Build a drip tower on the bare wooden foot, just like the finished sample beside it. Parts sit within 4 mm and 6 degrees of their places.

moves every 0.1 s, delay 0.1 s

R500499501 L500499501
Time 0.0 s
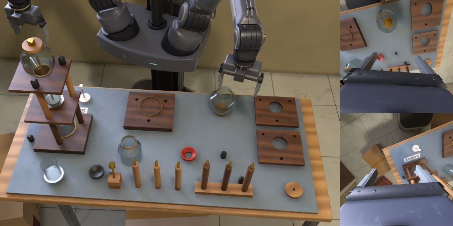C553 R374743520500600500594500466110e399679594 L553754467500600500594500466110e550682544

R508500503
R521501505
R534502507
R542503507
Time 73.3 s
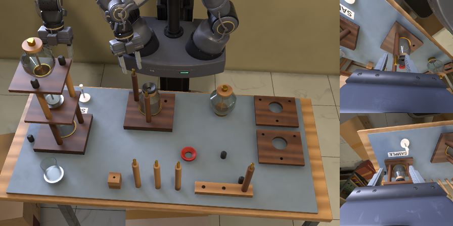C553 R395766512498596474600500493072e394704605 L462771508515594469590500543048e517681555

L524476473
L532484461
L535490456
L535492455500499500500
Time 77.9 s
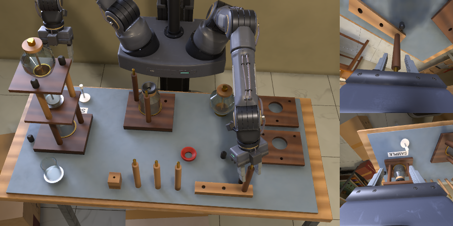C553 R395766512498596474600500493072e393704605 L561787403515594469590500543044e553709496

L500499501500500500470
hold
L501498501
L501490501
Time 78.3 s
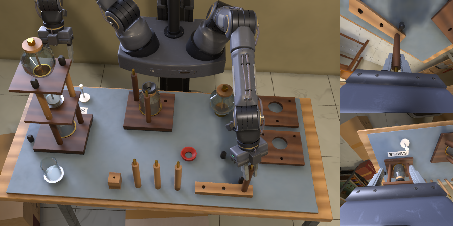C553 R395766512498596474600500493072e393704605 L561787403515594469590500543021e553709496

L500480502
L494471509500503500500
L487467517500507500500
L478469529500510500500
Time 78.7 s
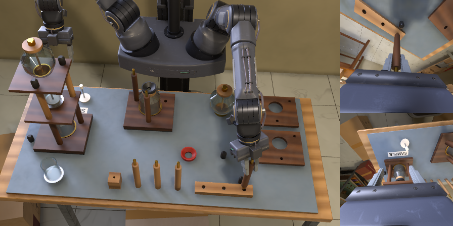C553 R395766512498596474600500493072e393704605 L559777406514594468592500539021e553703501

L472478539500511500500
L468484546500512500500
L469488547500511500500
L468490548500512500500
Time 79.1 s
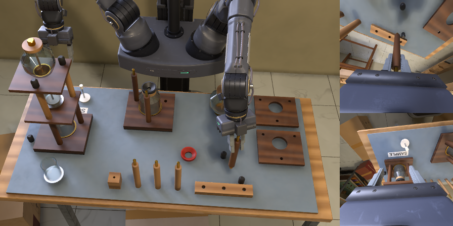C553 R395766512498597474600500493072e393704605 L546770423509594466597500524021e554689516

L469492547500511501500
L469494548501511501500
L470496548501511500500
L470499548500511500500
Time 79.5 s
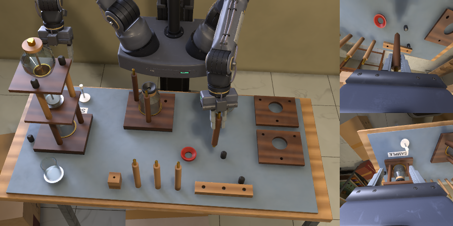C553 R395766512498597474600500493072e393704605 L533767443503594465600500507021e556681531

L470500548500511500500
L470502547501511500500
L469503548501511500500
L468505549501511500500
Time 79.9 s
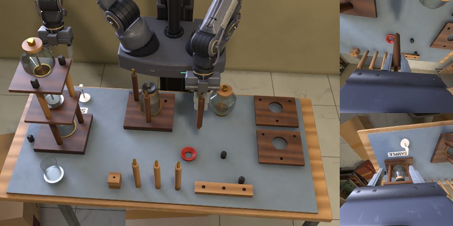C553 R395766512498597474600500493072e393704605 L521768459498594465600500494021e558678539

L468506549500511500500
L468508547500511500500
L468509546501511500500
L470510544501510500500
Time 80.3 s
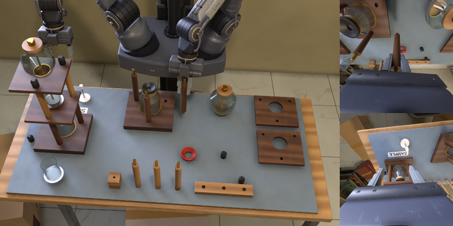C553 R395766512498596474600500493072e393704605 L506771481492594466597499476021e559676547

L472510541501510501500
L475509536500509501500
L480509530500508500500
L485509523501506500500
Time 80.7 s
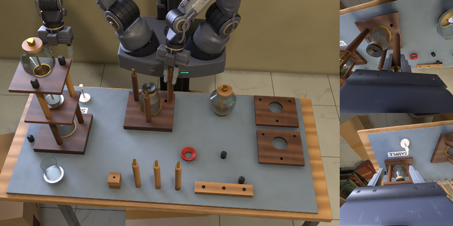C553 R395766512498596474600500493072e393704605 L496775495488594467594500465021e557676549

L489508516501505500500
L494507509
L498506503
L501504500
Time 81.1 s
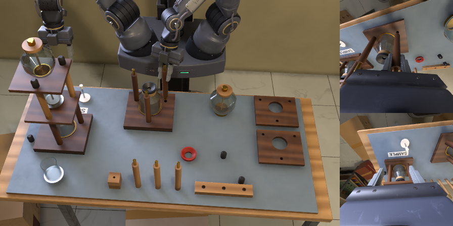C553 R395766512498596474600500493072e393704605 L491779501487594469591500459021e553675548

L502502500
hold
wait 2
L501502500
L502504500
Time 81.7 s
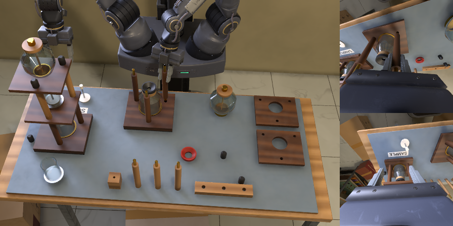C553 R395766512498596474600500493072e393704605 L491780500486594469591500460021e553675548

L502505500
L502504501
L501504501
L501504501
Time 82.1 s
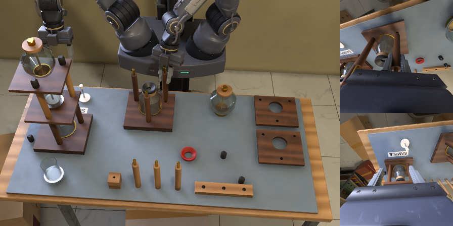C553 R395766512498596474600500493072e393704605 L492782500487594469591500460021e551676547

L501506500
L501507500
L501508500
L501508501
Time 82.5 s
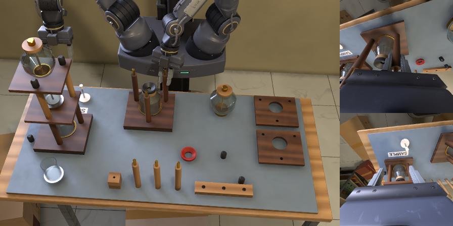C553 R395766512498596474600500493072e393704605 L492784500487594469591500460021e550676546

hold
L501501501
hold
hold
L501500500500501501540
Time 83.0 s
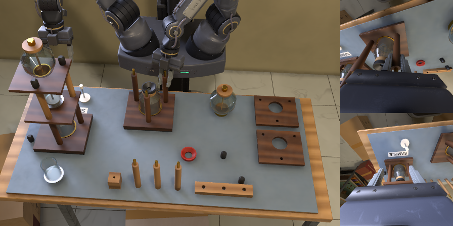C553 R395766512498596474600500493072e393704605 L492786500487594469591500460021e548676546

L501500500500501501540
L501500500500500500540
L501500501500500500540
L501500501500500500540
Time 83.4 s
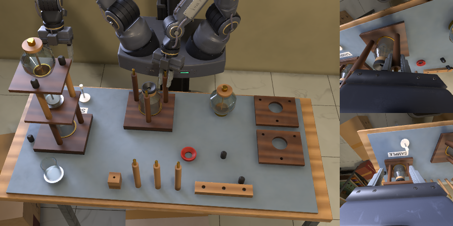C553 R395766512498596474600500493072e393704605 L492786500486594469591500459032e548676546

L501500501500500500535
L501500500
hold
hold
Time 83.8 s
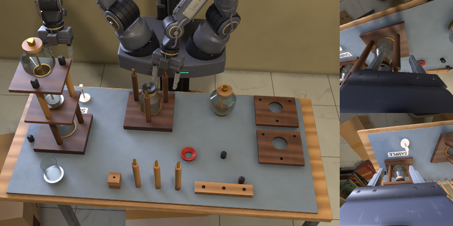C553 R395766512498596474600500493072e393704605 L492787500486594469591500459074e548676546

hold
L502492503
L504480507
L506466512
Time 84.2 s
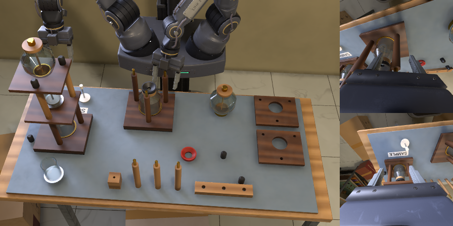C553 R395766512498596474600500493072e393704605 L492786501486594469591500459074e549676546

L508456516
L513455516500499500500
L520461515501498500500
L531474511503497499500
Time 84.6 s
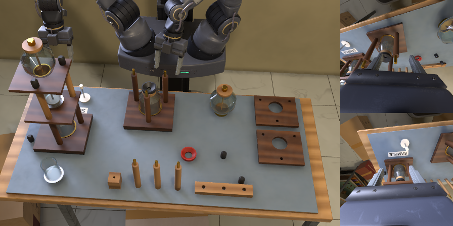C553 R395766512498596474600500493072e393704605 L496768507486594469592500460074e568676557

L544487507504496498500
L553498503505495498500
L556502502505495498500
L556505501505495498500
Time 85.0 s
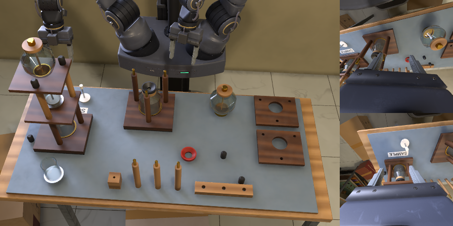C553 R395766512498596474600500493072e393704605 L511763509489596473593500464074e580679563

L555507500504495498500
L555508498504495498500e524515522
L554510497504495498500e519514520
L554513495505496498500e512510518
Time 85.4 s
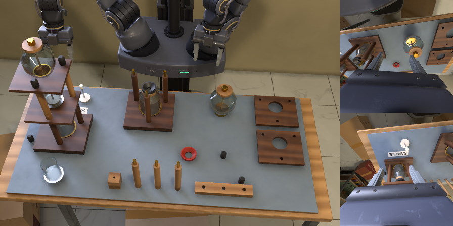C553 R395766512498596474600500493072e393704605 L536766509493598479596501472074e594687576

L552515493505496498500e504506514
L551518491504495498500e498500508
L549521490504495498500e492495501
L547524488504495498500e485489491
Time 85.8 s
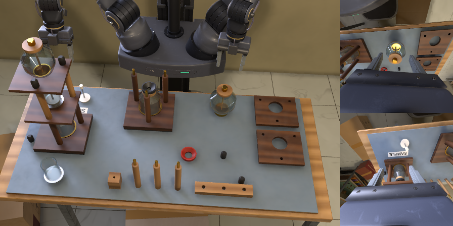C553 R395765512498596474600500493072e393704605 L557773507496599486597501478074e594688580

L544527486504495498500e478484479
L542530484504495498500e469479465
R500500500 L540534484505495498500e457477449
L536534484504495498500e449481436
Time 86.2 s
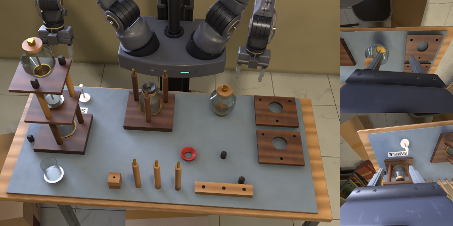C553 R395766512498596474600500493072e393704605 L575784502497600492599502484074e582680567

L533534484504495498500e451490429
L527531486503496498500e467502435
L520529490503497498500
L513525494502497499500
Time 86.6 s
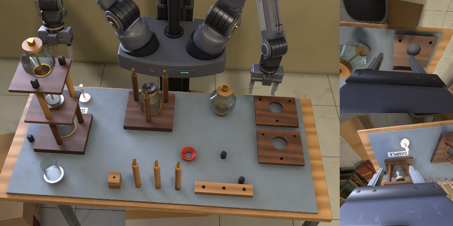C553 R395766512498596474600500493072e393704605 L587798496499600499600500491074e568679540

L506520498
L502512500
L500505501
hold
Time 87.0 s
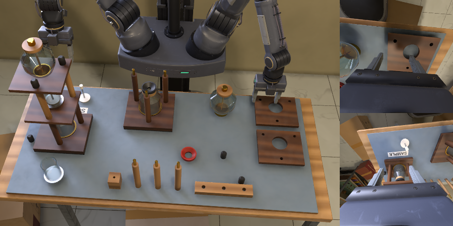C553 R395766512498596474600500493072e393704605 L589805495500600500600500493074e568682533

hold
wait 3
L499499500
hold
hold
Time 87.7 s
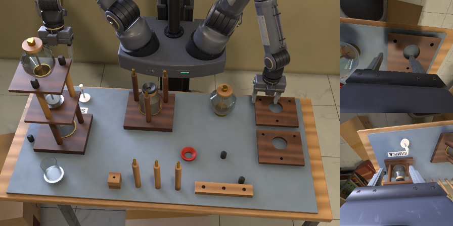C553 R395766512498596474600500493072e393704605 L589805495500600500600500493074e567682533

hold
L499509502
L498518503
L498523503
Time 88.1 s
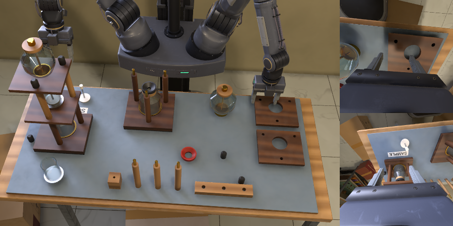C553 R395766512498596474600500493072e393704605 L588809495500600500600500493074e568683530

L499520501
L500517501
L501513501
L501507501
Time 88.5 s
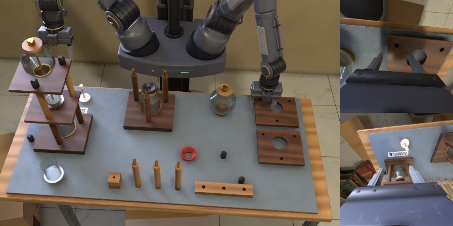C553 R395766512498596474600500493072e393704605 L588816495500600500600500493074e569687523

hold
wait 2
L500499501500500500460
L500499501500500500460
L500499501500500500460
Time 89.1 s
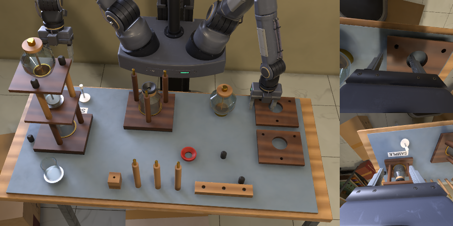C553 R395766512498596474600500493072e393704605 L588817495500600500600500493074e569687523

hold
L500500500500501500460
L500500500500501500460
L500500500500500500490
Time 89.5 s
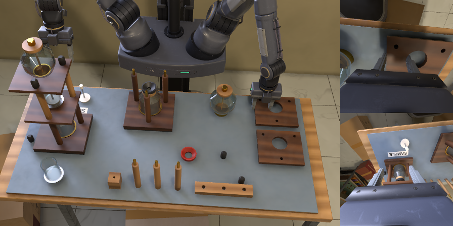C553 R395766512498596474600500493072e393704605 L588817495500600500600500492052e569687523

L501500501500500500490
L501495501500500500490
L501486501
L499472500
L495460501
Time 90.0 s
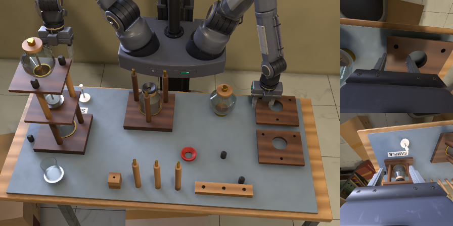C553 R395766512498596474600500493072e393704605 L588811495500600500600500492052e568684528

L489451502
L482450504
L474451504
L467454504
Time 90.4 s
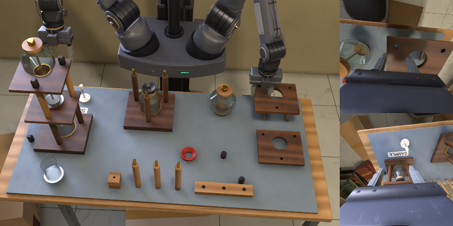C553 R395766512498596474600500493072e393704605 L581791496500600500600500492052e569677550

L461459504
L457463504
L454467503
L451470501
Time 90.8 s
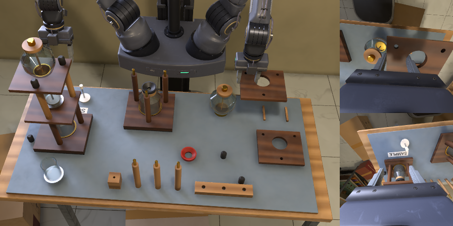C553 R395766512498596474600500493072e393704605 L564776497500600500600500493052e581680564

L448473500
L448476500
L447478500500500501500
L445480499
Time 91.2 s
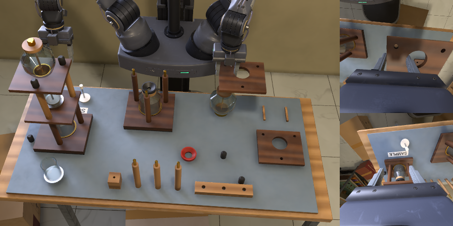C553 R395766512498596474600500493072e393704605 L542765497500600500600500493052e576678561

L446483498e465491490
L445485498
L444486498
L445489499
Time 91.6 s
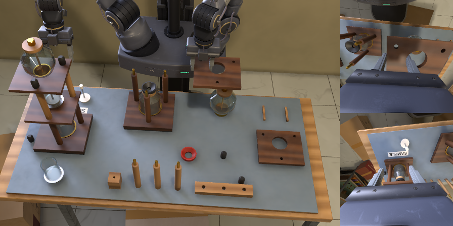C553 R395766512498596474600500493072e393704605 L519759496500600500600500493052e561675557

L444491498
L445493499
L443496499
L445499500e454506493
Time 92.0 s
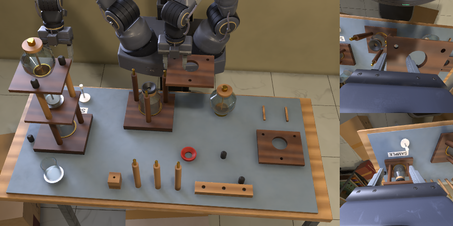C553 R395766512498596474600500493072e393704605 L495756495500600500600500493052e543675553

L446503501
L449505502
L455508503
L461509503
